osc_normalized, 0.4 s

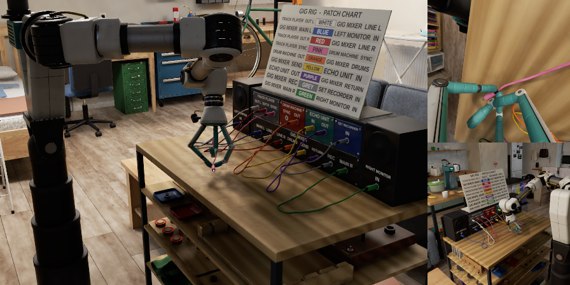R 459 -171 7, -17 -27 -95, 98 -16 -13, 28, tips 0 -11 174, -38 -22 122, -5 4 172. Base. Camera -212 -1421 569, 45 84 -31, 88 -48 -2

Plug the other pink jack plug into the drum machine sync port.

[0.151, 0.100, 0.118, -0.004, -0.009, 0.396, 0.71, 0.000, 0.003, -0.007, 0.000, 0.000, 0.000, -0.009, 0.001, 0.004, 0.000, 0.000, 0.000]
